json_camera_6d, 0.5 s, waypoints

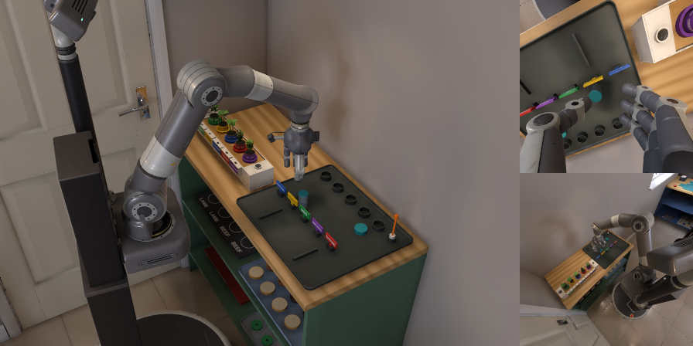R 125 -15 1869, 0 75 66, -4 -66 75, 49, tips 0 -37 176, 30 35 178, 0 35 178, -30 36 178. Base. Camera 1309, 0 -78 -62
{"arm": {"position": [0.125, -0.015, 1.869], "rotation": [-0.999, 0.024, -0.035, -0.042, -0.661, 0.749], "gripper": 0.049, "thumb": [0.000, -0.037, 0.176], "index": [0.030, 0.035, 0.178], "middle": [0.000, 0.035, 0.178], "ring": [-0.030, 0.036, 0.178]}, "base": [0.000, 0.000, 0.000]}

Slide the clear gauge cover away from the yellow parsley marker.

{"arm": {"position": [0.149, 0.032, 1.876], "rotation": [-0.980, 0.126, -0.156, -0.200, -0.650, 0.733], "gripper": 0.049, "thumb": [0.000, -0.037, 0.176], "index": [0.030, 0.035, 0.178], "middle": [0.000, 0.035, 0.178], "ring": [-0.030, 0.036, 0.178]}, "base": [0.000, 0.000, 0.000]}
